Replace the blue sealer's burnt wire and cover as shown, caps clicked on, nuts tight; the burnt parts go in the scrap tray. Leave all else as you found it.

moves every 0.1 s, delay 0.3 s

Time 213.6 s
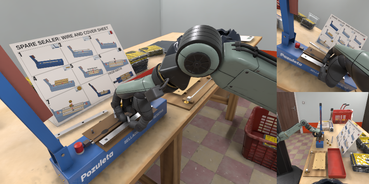C528 R488571339480598500429486569002t523542628i525573630m508554575r487552567e602550302

R500497500
R500497500t501505498i501495498
R500496500
R500496500
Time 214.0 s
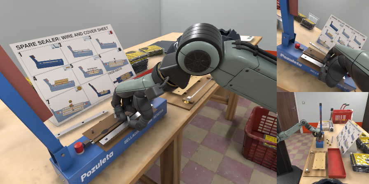C528 R488570339480598500429486569002t522542628i524572630m508554575r487552567e602550302

R500496500
R500496500
R500496500
R500496500t501506497i501494497
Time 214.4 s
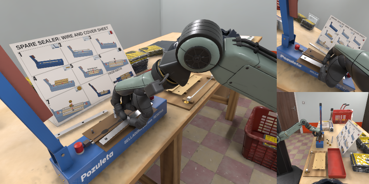C528 R488569339480598500429486569002t523542628i524572630m508554575r487552567e601550302

R500497500t501508497i501493497
R500497500t501509496i501492496
R500496500t501510495i501491495
R501496500t501511494i502489494
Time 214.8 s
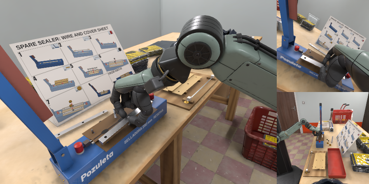C528 R488567339480598500429486569002t523542628i524572630m508554575r487552567e600550303

R501497500t502512494
R500497501
R500496500
R500495500
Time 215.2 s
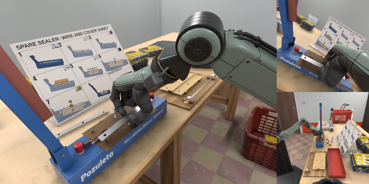C528 R488566339480598500429486569002t522542629i524572630m508554575r487552567e600550303

R500495500
R500494500
R500493500
R500494500
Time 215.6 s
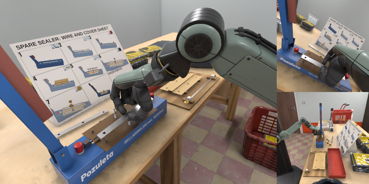C528 R488564339480598500429486569002t523542629i524572630m508554575r487552567e599549303

R500496500
hold
hold
hold
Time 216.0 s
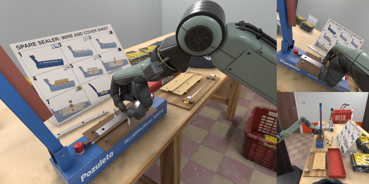C528 R488562339480598500429486569002t523542629i524572630m508554575r487552567e598549303

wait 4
R499492503500501500500
R496485509
R489487522499503499500
R482494536498505498500
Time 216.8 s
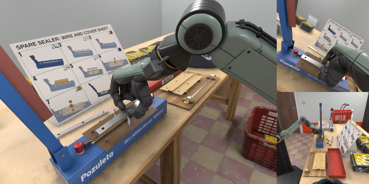C528 R488561339480598500429486569002t523542629i524572630m508554575r487552567e598549303

R477498545498506498500
R476499548499507499500
R476499549499507499500
R477499549499507499500
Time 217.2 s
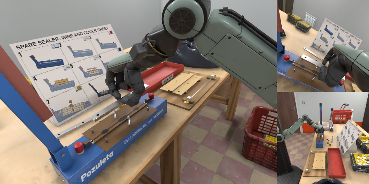C528 R484557348482598499432488572002t523542629i524572630m508554575r487552567e589547308

R477499548499507499500
R477501546499506499500
R481508538500505500500
R486517529500505500500
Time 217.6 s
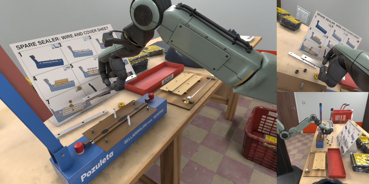C528 R473557370484599498439492579002t523542629i524572630m508554575r487552567e575539318

R491526518
R495533510501502501500
R498539504
R500540501
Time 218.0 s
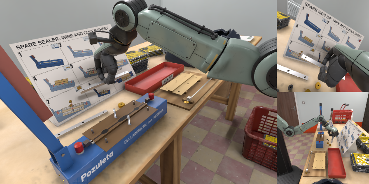C528 R465561387486599497446495584002t523542629i524572630m508554575r487552567e566532327

R501534499
R501525498
R500518498
R500512499
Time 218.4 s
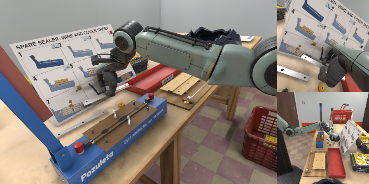C528 R464576390486599497447495585002t523542629i524572630m508554575r487552567e567532327

R500506499
hold
hold
hold
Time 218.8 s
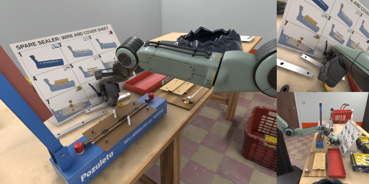C528 R464585390486599497447494585002t523542629i524572630m508554575r487552567e568533327

Rt500506497i501494498
Rt499500500i500499500
Rt500499500i500501500
hold
Rt500498500i500502500
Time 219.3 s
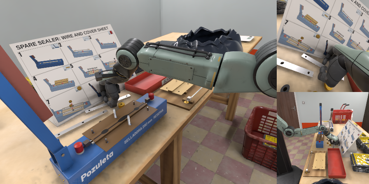C528 R464586390485599498447494585002t523542629i524572630m508554575r487552567e568533326

Rt500495500i500504500m500499505r500498504
Rt500493500i499506500m500499507r500499506
Rm500500507r500499506
Rm500500507r500499506
